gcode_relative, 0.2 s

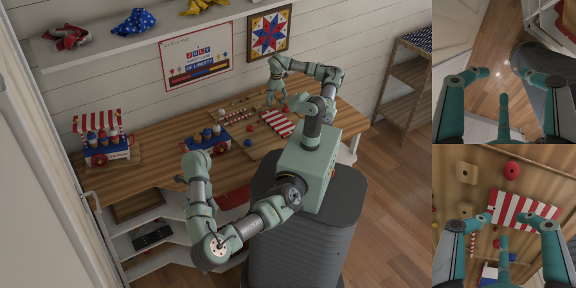R 343 -568 121, 0 1 -100, -66 75 1, 49, tips 0 -33 147, 28 17 147, -28 16 147. L 304 336 279, 0 0 -100, 42 -91 0, 60, tips 0 38 147, 33 -18 146, -33 -19 147. Base. Camera -163 1065 1395, 35 -64 -68, -90 -44 -4

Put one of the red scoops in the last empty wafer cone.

T1 G91 G1 X-18.7 Y-34.1 Z-19.8 A-0.1 B0.3 C-6.2 S49.4
T2 G91 G1 X0.0 Y-0.4 Z0.1 A0.0 B0.0 C0.0 S59.8
